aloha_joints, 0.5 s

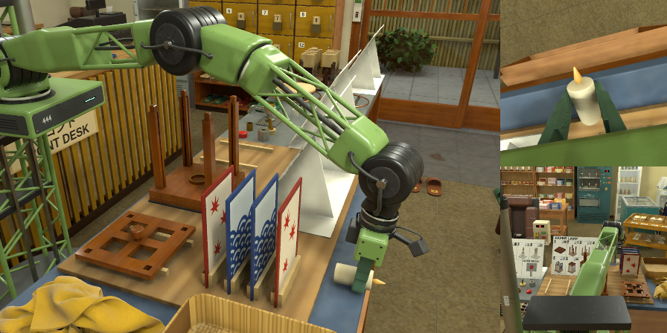R joints 18 76 42 -2 68 167, 1089 -340 8, -11 1 -99, -7 -100 0, 37. Torso joints 737. Base. Camera 1067 -1023 566, -25 87 -43, 96 28 1
[0.314, 1.323, 0.734, -0.028, 1.188, 2.908, 0.36, 0.737, 0.000, 0.000, 0.000]

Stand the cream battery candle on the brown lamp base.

[0.314, 1.321, 0.735, -0.028, 1.188, 2.908, 0.26, 0.738, 0.000, 0.000, 0.000]
